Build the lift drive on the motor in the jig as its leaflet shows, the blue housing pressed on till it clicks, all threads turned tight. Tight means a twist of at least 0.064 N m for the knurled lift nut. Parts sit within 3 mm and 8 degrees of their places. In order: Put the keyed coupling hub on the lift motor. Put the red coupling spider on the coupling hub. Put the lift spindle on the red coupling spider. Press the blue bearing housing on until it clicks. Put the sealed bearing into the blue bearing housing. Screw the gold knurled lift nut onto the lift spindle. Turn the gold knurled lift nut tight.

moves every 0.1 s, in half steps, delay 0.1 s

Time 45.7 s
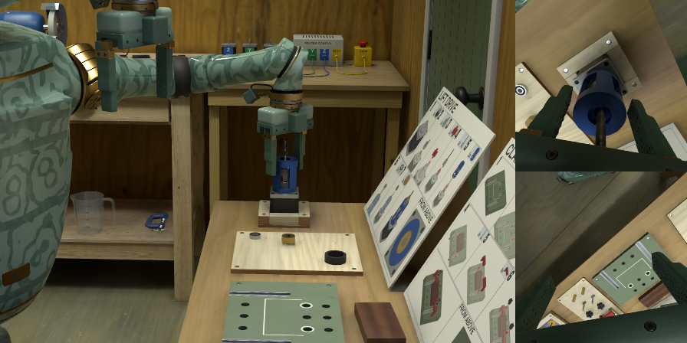C515 R459560551500600500553500585110e407517503 L516615665500600499573501568064e460575709

L498464499
L499468502
L499478502501500503500
hold
hold
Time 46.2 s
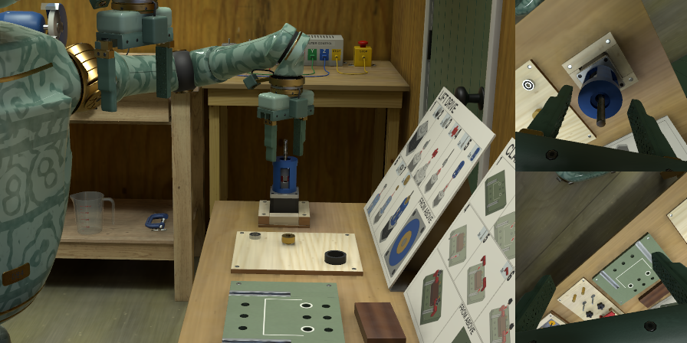C515 R459560551500600500553500585110e407517503 L515608665499600499573502568064e461573709

L500500500500500500464
hold
hold
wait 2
L497502501
L497506501
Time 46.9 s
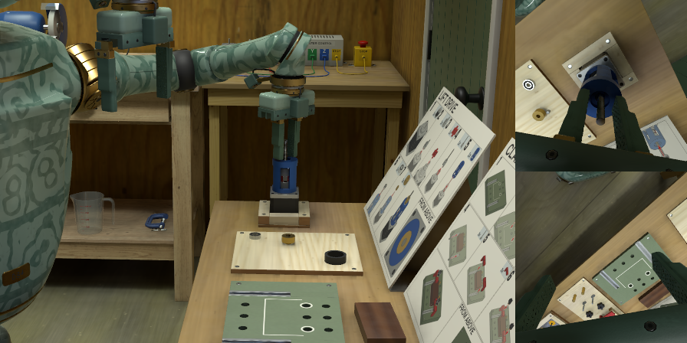C515 R459560551500600500553500585110e407517503 L516609665499600499573502568028e461573709

L498510499
L498512499
L497516501
L499520502
L499526502
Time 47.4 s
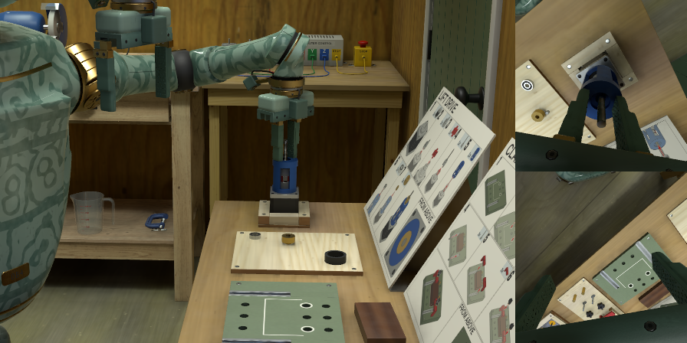C515 R458560551500600500553500585110e407517503 L515609665500600500573500568028e461573709

L500528500
L500530500
hold
hold
L499522502
L500516500
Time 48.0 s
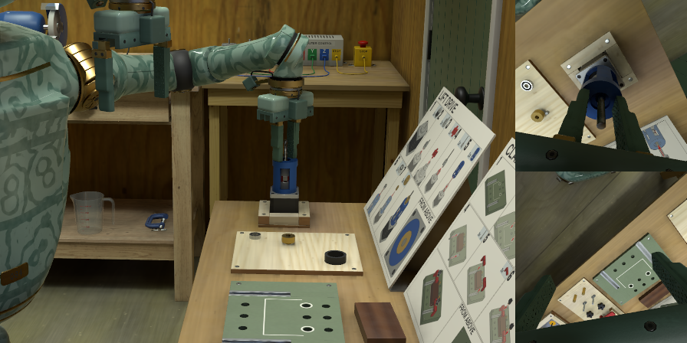C515 R458560551500600500553500585110e407517503 L515609665500600500574500568028e461573709

L500508500
L498500499
L498490499
L501480498
L499460497
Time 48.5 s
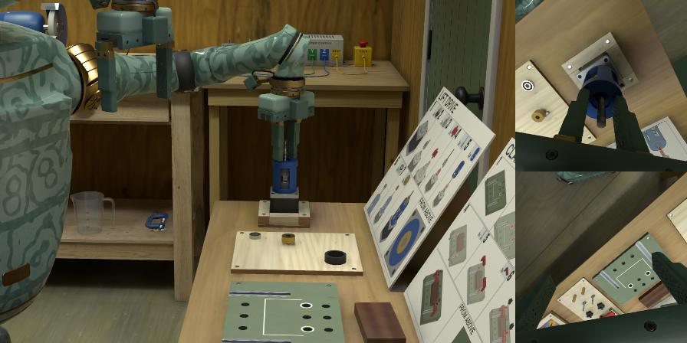C515 R459560551500600500553500585110e406517503 L516608665499600499574501568028e462573708

L498442496
L493430486
L488432471
L479480452
L472536441500498500510
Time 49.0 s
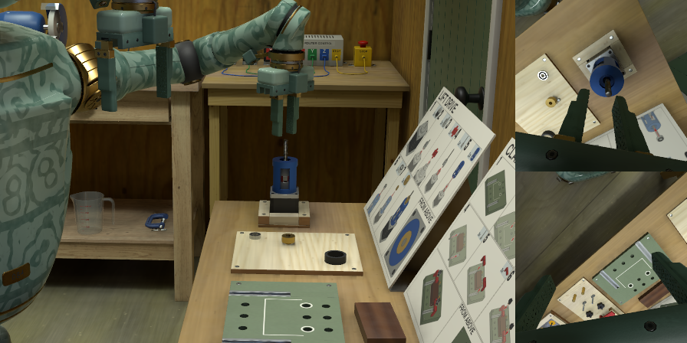C515 R459560551500600500553500585110e407517503 L514594661499600499574501568028e465566706

L468572436
L470576437500500500500
L471576435
L470576437
L470576437
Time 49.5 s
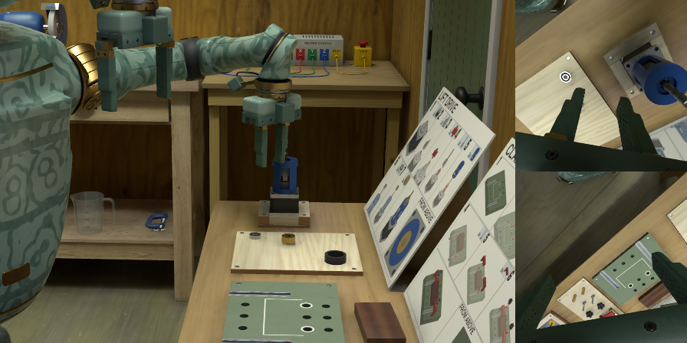C515 R459560551500600500553500585110e407517503 L506613642498600500573501568038e469564704

L472572441
L475566450
L481556463
L488540478
L495526489
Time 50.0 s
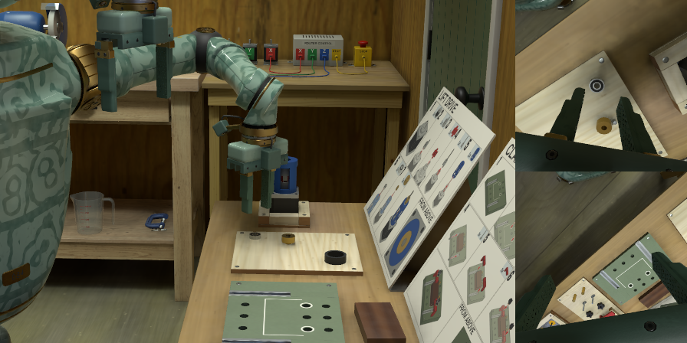C515 R459560551500600500553500585110e407517503 L500628631498600500573501568038e476560697

L498512496498500499500
hold
hold
L501508503
L501516503
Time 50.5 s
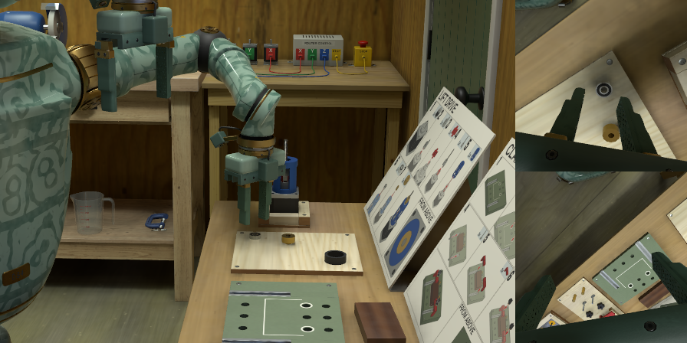C515 R459560551500600500553500585110e407517503 L500631630498600499573502568038e476560697

L501528503
L501536503499500497500
L499534504
L499524502
hold
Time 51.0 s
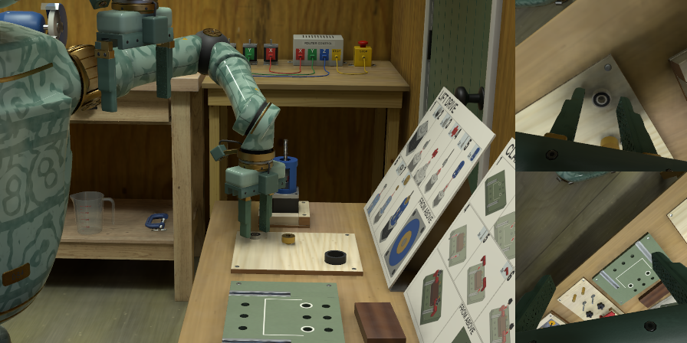C515 R459560551500600500553500585110e407517503 L500638631499600499573501568038e477561696

L500502500
hold
L500502500500500500462
hold
hold
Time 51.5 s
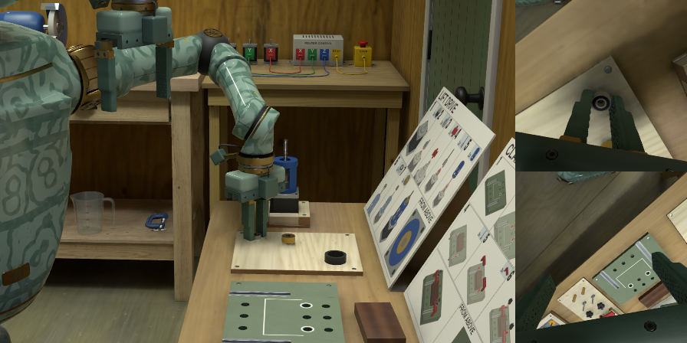C515 R459560551500600500553500585110e407517503 L501639631500600499573501568021e477561696

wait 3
L499492502
L499478502
L502454504
L505434511
L512420529
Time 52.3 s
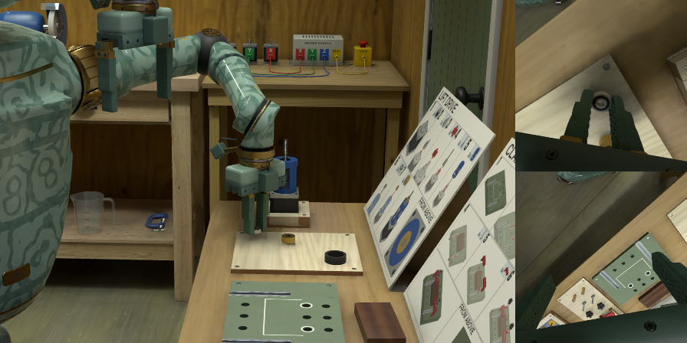C515 R459560551500600500553500585110e407517503 L501632632500600499573501568021e474561699

L520414547
L525416560501500503500
L531418566
L531420569
L532418571
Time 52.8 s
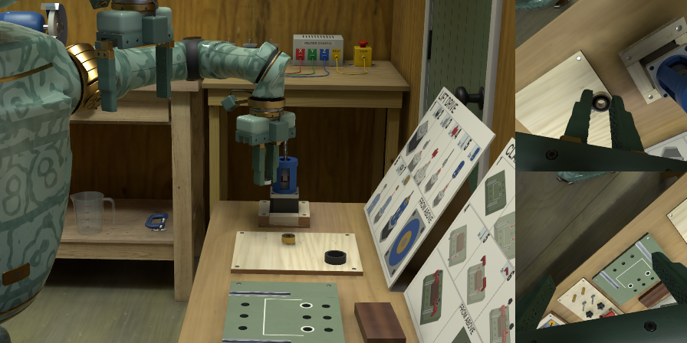C515 R459560551500600500553500585110e407517503 L507611646499600498573502568021e466567706

L532420571
L533426570
L527452561
L522482550
L513506530
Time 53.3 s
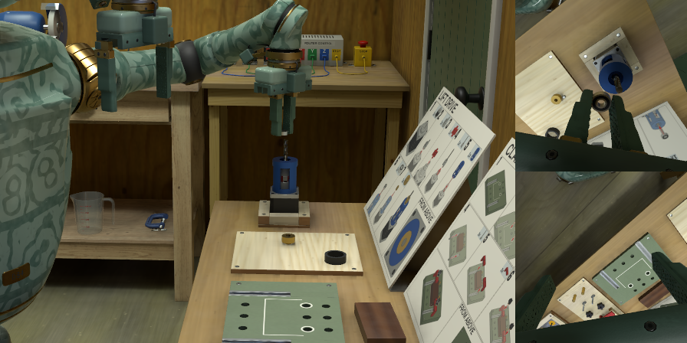C515 R459560551500600500553500585110e407517503 L515595663499600499573502568021e465569707

L505518511500502500500
L499514502
hold
hold
hold
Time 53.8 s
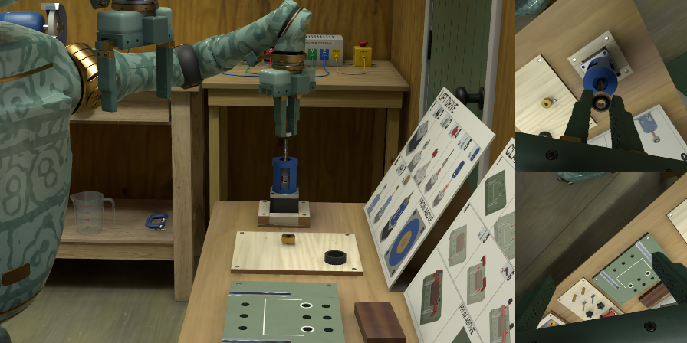C515 R459560551500600500553500585110e407517503 L516597665499600499574502568021e464570707

L498500499
L496502499
L494504501
L496504502
L499506502
L500506500
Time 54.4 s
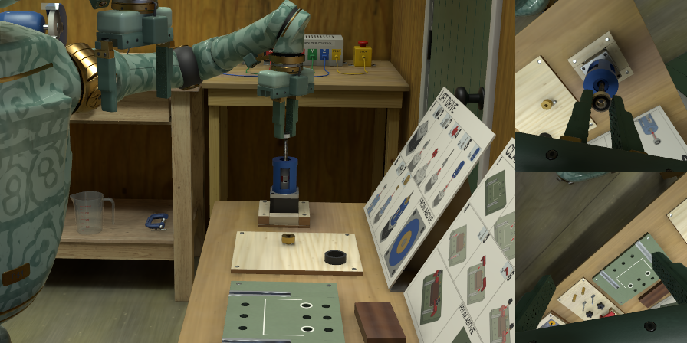C515 R459560551500600500553500585110e407517503 L515599665499600499573501568021e463571707

L498506499
L498506499
L499508502e495498504
L499510502
hold
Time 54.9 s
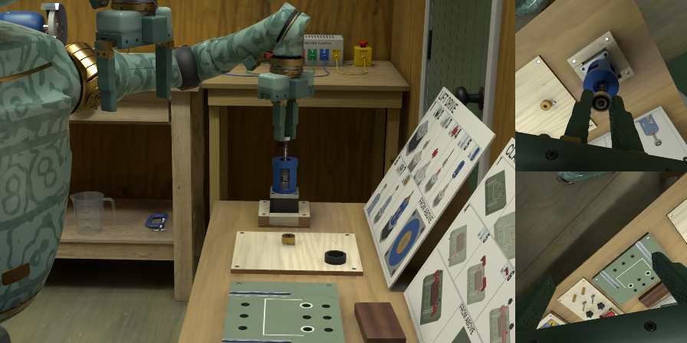C515 R458560551500600500553500585110e407516503 L515599665500600499574501568021e463571708

L500500500
hold
hold
hold
R497498501
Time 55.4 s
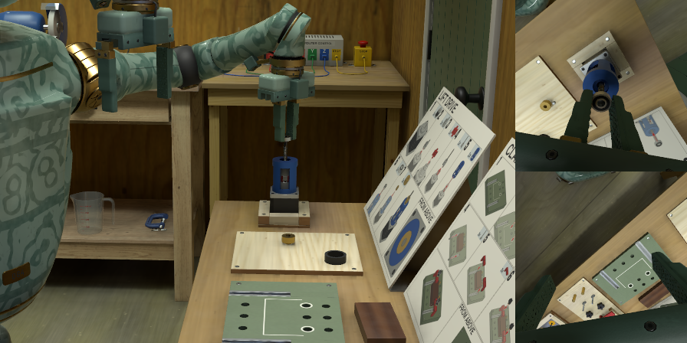C515 R459560551500600500553500585110e407517503 L515599665499600499574502568021e463571708

hold
L499498502500500500510
hold
hold
hold
hold
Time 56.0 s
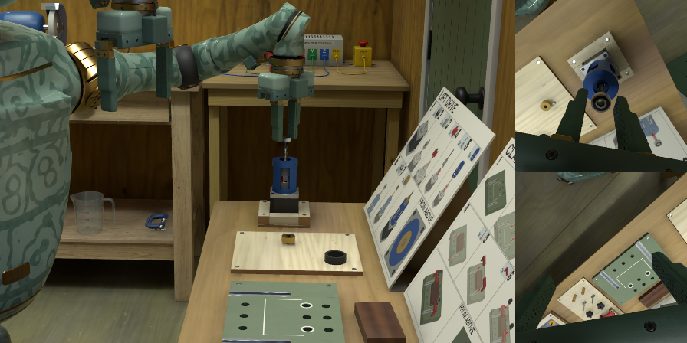C515 R459560551500600500553500585110e407516503 L515599665499600499573502568031e463571708

L498494499
L498490499
L500488500499500497500
L500492500
hold
hold
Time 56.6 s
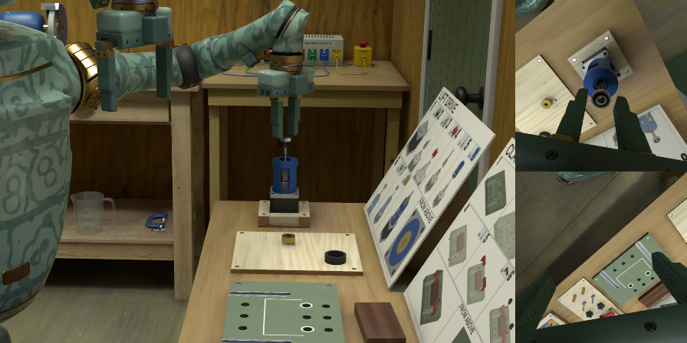C515 R459560551500600500553500585110e407516503 L515597665500600498574501568031e463570708

L499498502500500500484
hold
hold
L498500499
hold
L500502500
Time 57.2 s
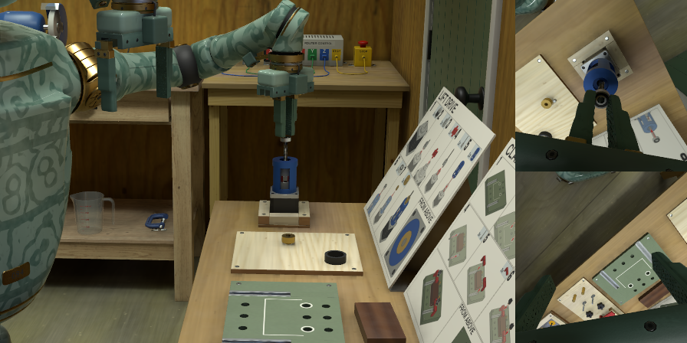C515 R459560551500600500553500585110e407516503 L515597665500600498573501568015e463570708

L500506500
L498512499
L497516501
L499524502
L499528502
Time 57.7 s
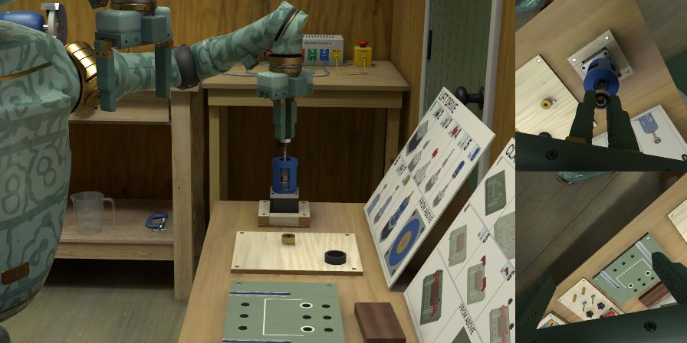C515 R458560551500600500553500585110e407516503 L515599665501600498574500568015e462571708

L499534502
L498538503
L498540503
L498540503
L499540502
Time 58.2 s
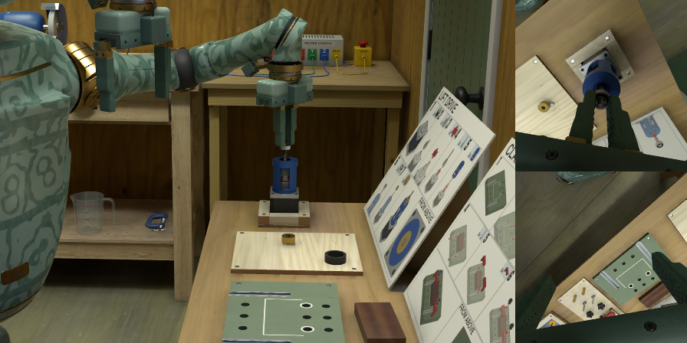C515 R458560551500600500553500585110e407517503 L515603665501600498574500568015e462573708

L499538502
hold
L498524503
hold
hold
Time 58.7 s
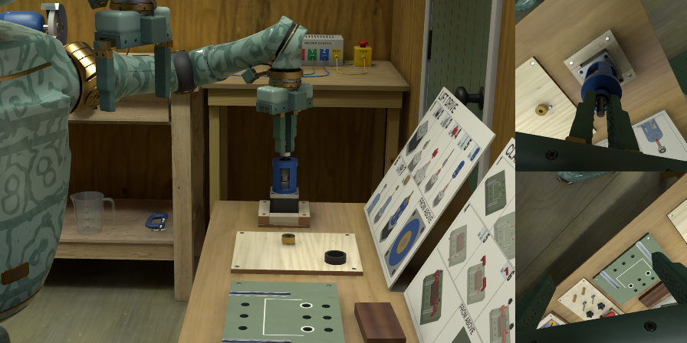C515 R458560551500600500553500585110e407517503 L515605665502600498573500568015e461574708

hold
L499522504
L499524504
L499526504
L498530503
L498532503
L498534503
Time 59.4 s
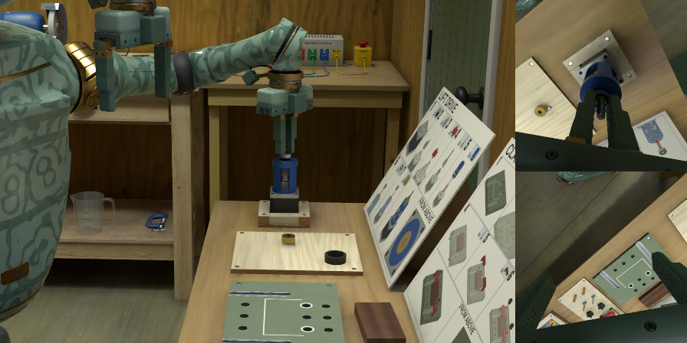C515 R458560551500600500553500585110e407516503 L515607665502600498573500568015e461575709

L498534503
L498534503
L498532503
L498532503
L498538503
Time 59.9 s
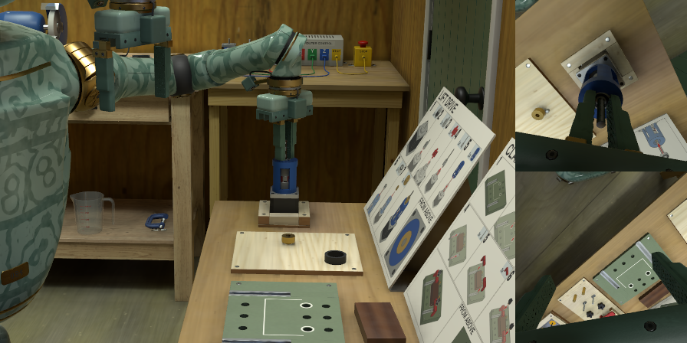C515 R458560551500600500553500585110e407516503 L515609665502600498573500568015e460576709

L503502502500500500500
L501502503501500503500
hold
hold
L497504501
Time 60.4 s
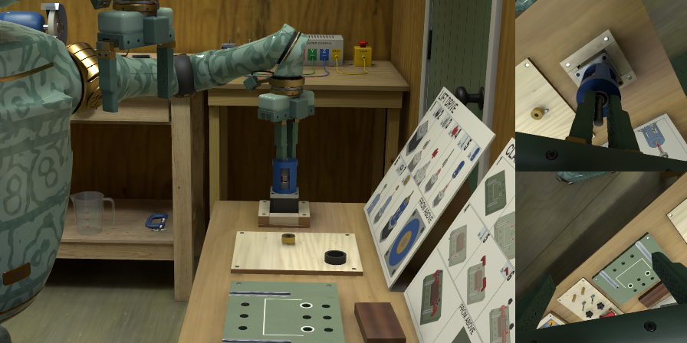C515 R459560551500600500553500585110e407516503 L516609665501600499574500568015e461576709

hold
hold
L496502502
L496500502501498503500
L497496501
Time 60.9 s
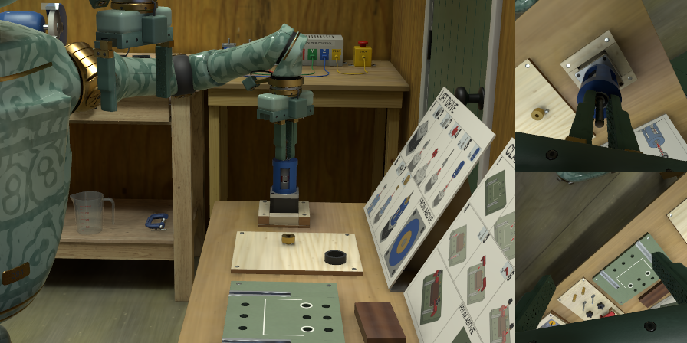C515 R459560551500600500553500585110e406516503 L515609666501600499573500568015e460575709

L499488502
L500476500
L499458497500498500500
L499442490500492500500
L499446468500472500500
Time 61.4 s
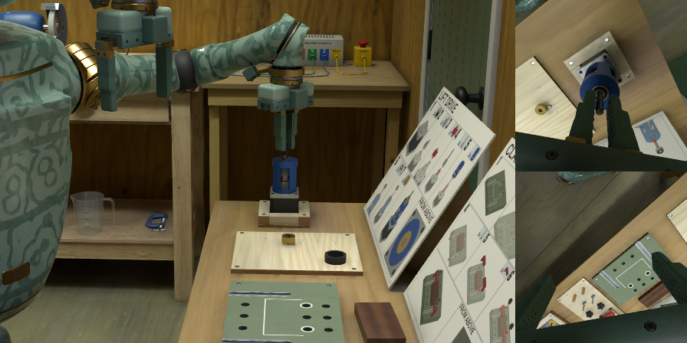C515 R459560551500600500553500585110e406516503 L515599664500600499570501572015e462571708

L500464445501452503500
L499502425501436503500
L499538415502428501526
L499556411500422500500
L499558411500422500500
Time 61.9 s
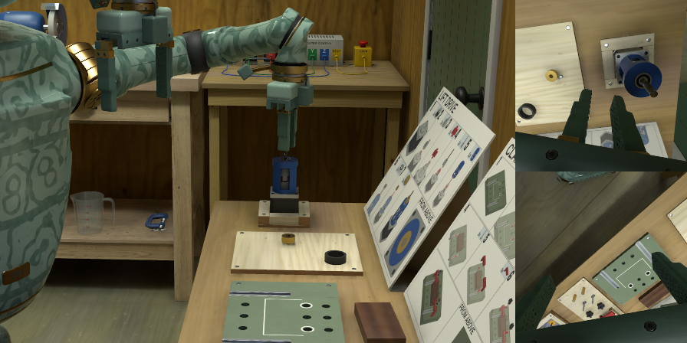C515 R459560551500600500553500585110e407516503 L516603646499600500523501597041e471560702

L498556412500424500500
L499556418498430499500
L499558432498444499500e537482455
L499560451498460499500
L498562470498472499500
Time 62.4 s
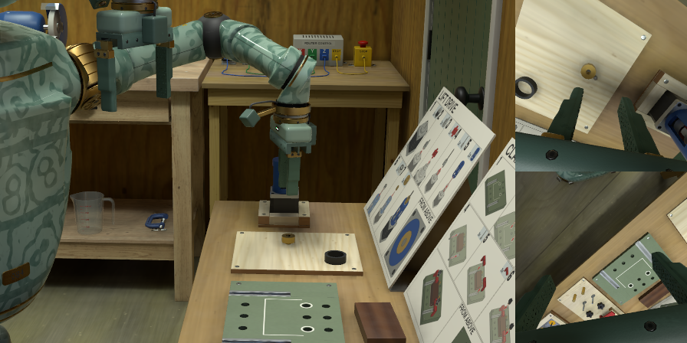C515 R459560551500600500553500585110e407517503 L515620626498600500466500594041e481552690

L499558483497482498500
L500546493
L499530497
L498514499
L499504502500500500500
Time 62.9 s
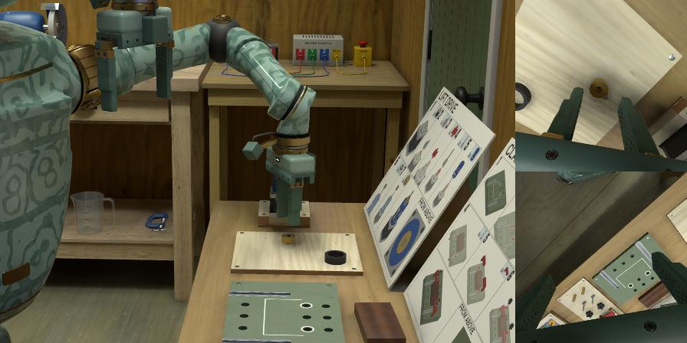C515 R459560551500600500553500585110e407517503 L515629624499600498461501592041e484553687

L499500502
hold
L498502499
L498508499
L500516500
L500532500
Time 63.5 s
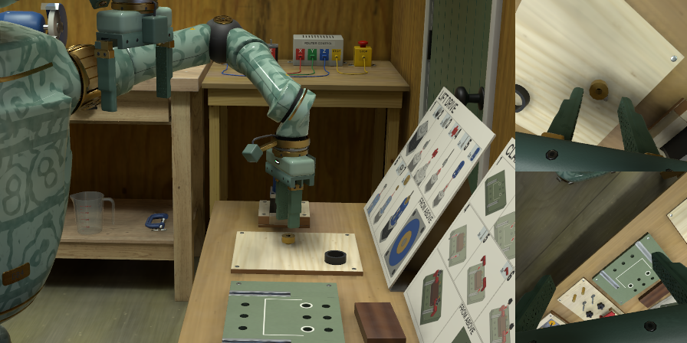C515 R459560551500600500553500585110e407517503 L515630624498600498461501592041e484554686

L500542500
L500536500e509496489
L500524500e505494489
Le503496495
hold
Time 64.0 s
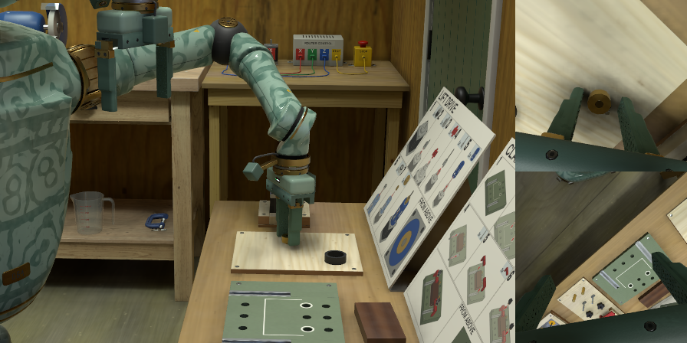C515 R459560551500600500553500585110e407516503 L515639624498600498461501592041e486554684

L500500500
L500500500500500500460
hold
hold
hold
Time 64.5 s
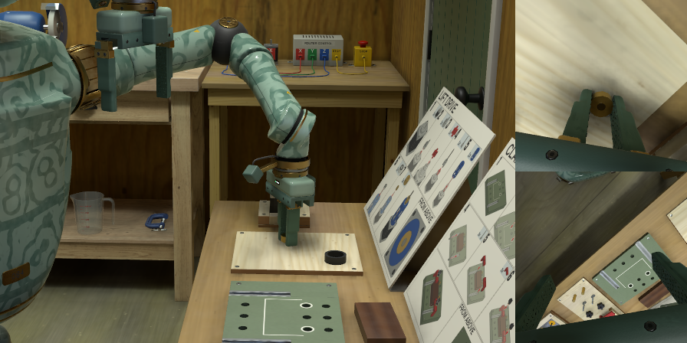C515 R459560551500600500553500585110e407517503 L515639624498600498461501592023e486554684

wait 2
Le501494498
Le502478494
Le501468484
Le502462482
L500494500e502460479
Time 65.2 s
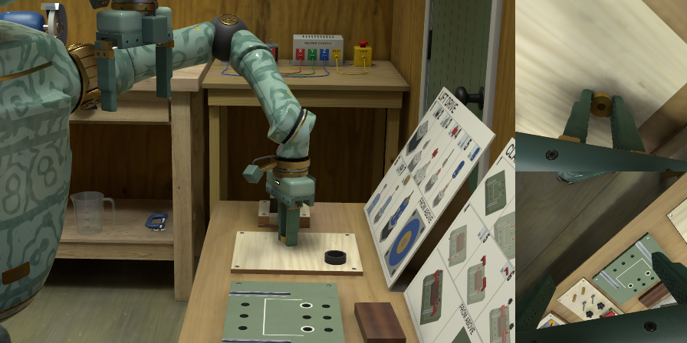C515 R459560551500600500553500585110e407517503 L515639624498600498461501592023e486549681

L500484500e498468489
L499472504499500497500e492476502
L501452510499494497500
L500434519500486500500
L498420539502470501500
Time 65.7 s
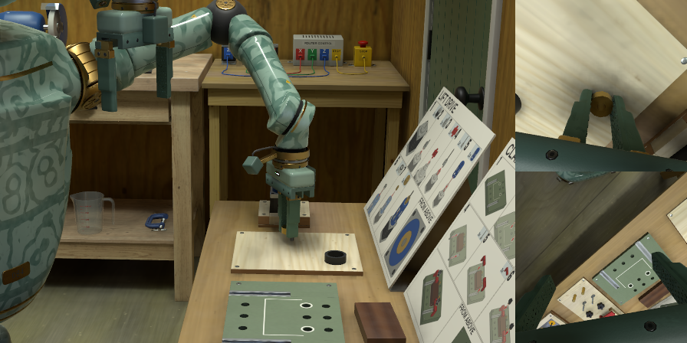C515 R459560551500600500553500585110e407516503 L516630626499600498457502590023e483542683

L497416558502456501500
L498418575501444503500e442502570
L497424584501438503500
L498428587502436501500
L498426587503436502500
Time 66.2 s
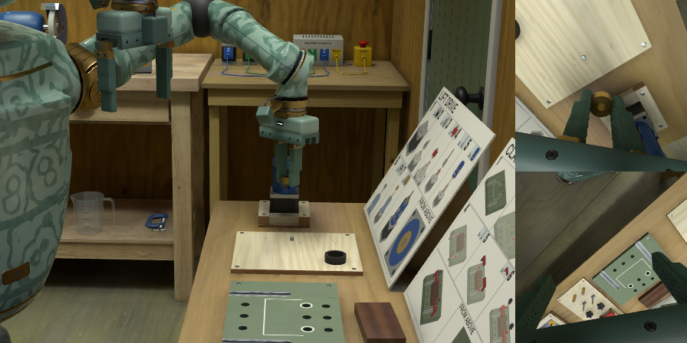C515 R459560551500600500553500585110e407517503 L516611642500600497423502564023e468542700

L497428584503438502500
L498434583503442502500
L499452571502448501500e454456508
L499472557502458501500e467474507
L498498532502476501500
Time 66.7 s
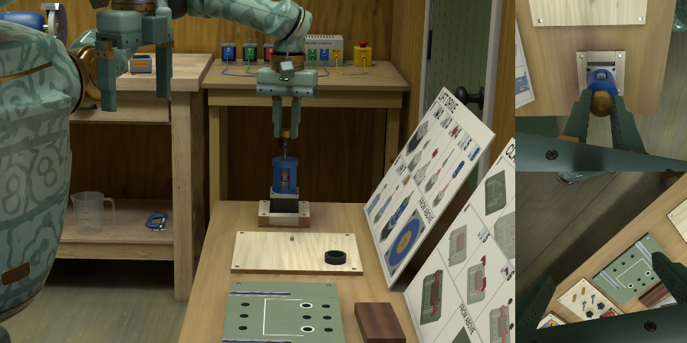C515 R459560551500600500553500585110e406516503 L516595663500600498401500516023e455531704

L498514511
L500514500
hold
hold
hold
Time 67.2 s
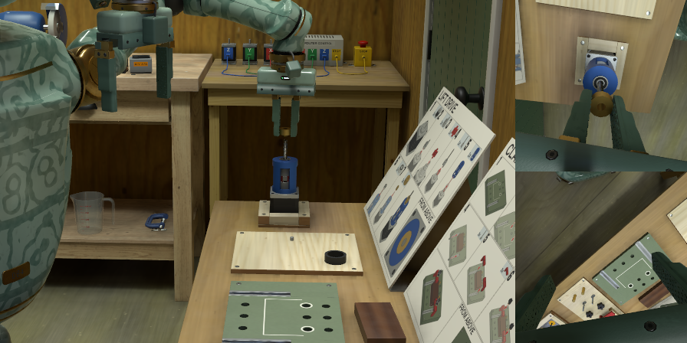C515 R459560551500600500553500585110e407516503 L516597665499600498401500513023e455532704

hold
L500502500
L501504498
L500508500
L500508500
L498508499
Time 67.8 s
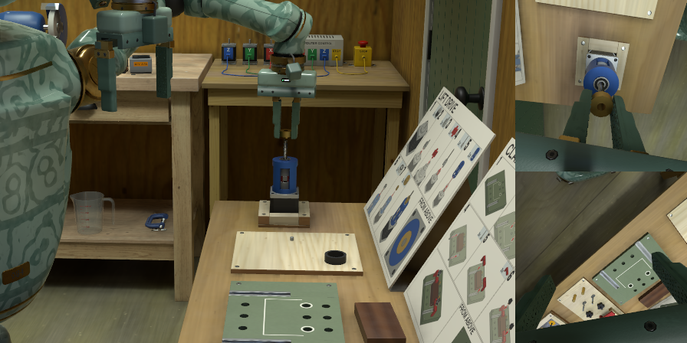C515 R459560551500600500553500585110e407516503 L516599665499600498401499513023e456533704

L498508499
L500508500
L499508502
L499508502
L498506499
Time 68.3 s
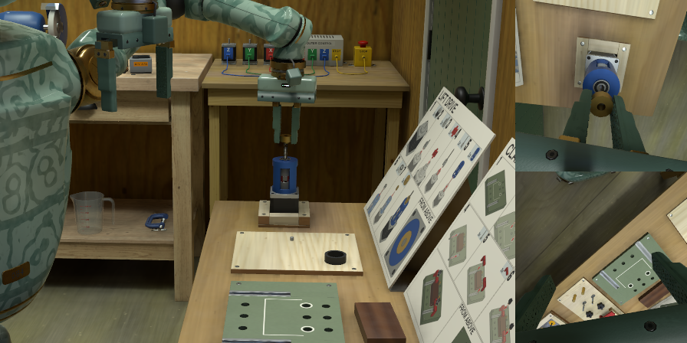C515 R459560551500600500553500585110e407516503 L516601664499600498401500513023e456534704

L499498502
hold
hold
hold
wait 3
L497500501500504500500
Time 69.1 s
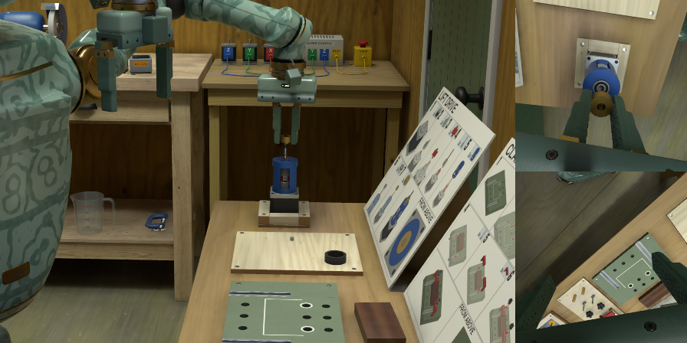C515 R459560551500600500553500585110e407516503 L516601664499600498401500513023e456534704

L497500501500524500500
L499500502500548500500
L500502500500578500500
L500502500499602497500e505550518
L498502499499612497500
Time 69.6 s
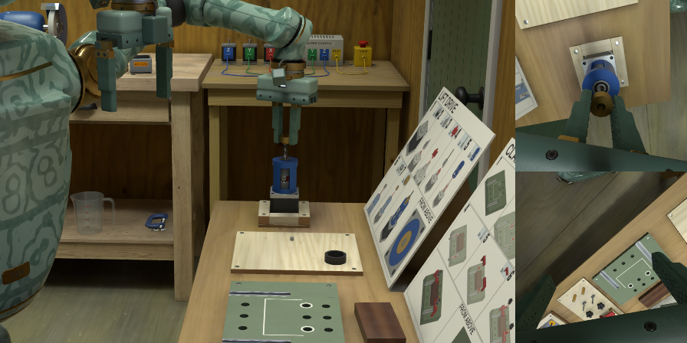C515 R459560551500600500553500585110e407516503 L516601665499600498420501561023e457540707

L498502499498614499500
L500502500500614500500e509542508
L499502497498616499500
L499502497498614499500
L499502497498616499500
